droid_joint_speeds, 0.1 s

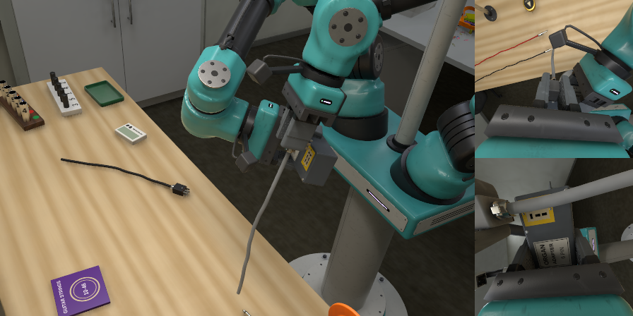R joints -31 52 73 55 94 143, 488 199 355, -75 62 -23, 31 2 -95, 60. L joints -19 10 112 -33 51 17, 551 233 418, 31 2 -95, -29 -95 -11, 17. Camera 922 701 836, -40 -68 -62, -89 46 7

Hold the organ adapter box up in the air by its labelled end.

[0.00, 0.00, 0.00, 0.00, 0.00, 0.00, 0.47, 0.00, 0.00, 0.00, 0.00, 0.00, 0.00, 1.00]
